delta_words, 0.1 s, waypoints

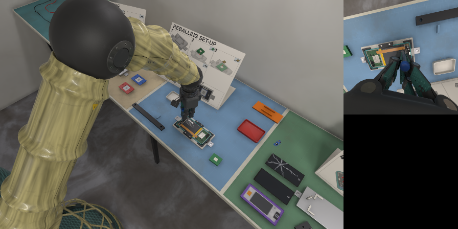R 65 757 545, 0 100 -1, -32 1 95, 8. Base. Camera 856, -1 81 58, 100 1 0

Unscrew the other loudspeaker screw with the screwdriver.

R right 2 near 6 cw 28 close 2 B500500500
